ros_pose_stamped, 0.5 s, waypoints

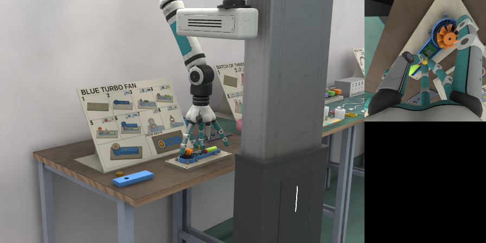R 243 47 56, 0 0 -100, 99 -11 0, 7, tips 0 -13 147, 91 -29 144, 7 9 147, -7 8 147, -94 -30 143. Base. Camera -951 1024 518, 78 -58 -24, -60 -80 1
pose: {position: {x: 0.2426, y: 0.0469, z: 0.0565}, orientation: {x: 0.746, y: 0.666, z: 0.000, w: 0.001}}
gripper: {position: 0.0070}
thumb: {thumb_x: 0.0000, thumb_y: -0.0130, thumb_z: 0.1466}
index: {index_x: 0.0909, index_y: -0.0293, index_z: 0.1445}
middle: {middle_x: 0.0068, middle_y: 0.0089, middle_z: 0.1467}
ring: {ring_x: -0.0068, ring_y: 0.0077, ring_z: 0.1465}
little: {little_x: -0.0940, little_y: -0.0304, little_z: 0.1435}
base: {forward: 0.0000, left: 0.0000, turn_left: 0.000}

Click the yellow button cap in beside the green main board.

pose: {position: {x: 0.2433, y: 0.0463, z: 0.0403}, orientation: {x: 0.746, y: 0.665, z: 0.000, w: 0.003}}
gripper: {position: 0.0000}
thumb: {thumb_x: 0.0000, thumb_y: 0.0040, thumb_z: 0.1356}
index: {index_x: 0.0889, index_y: -0.0285, index_z: 0.1455}
middle: {middle_x: -0.0002, middle_y: -0.0011, middle_z: 0.1387}
ring: {ring_x: 0.0032, ring_y: -0.0093, ring_z: 0.1335}
little: {little_x: -0.0937, little_y: -0.0303, little_z: 0.1436}
base: {forward: -0.0001, left: 0.0000, turn_left: 0.000}
